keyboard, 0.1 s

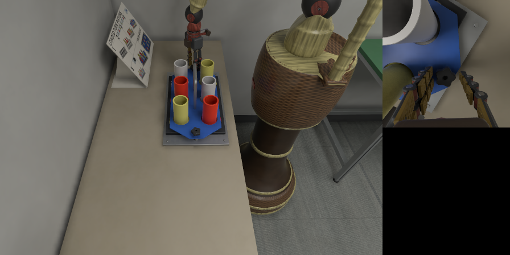R 18 815 1104, 0 100 0, -54 0 84, 54. Base. Camera 895, 1 77 64, 100 -1 0

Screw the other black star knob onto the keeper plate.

> q12
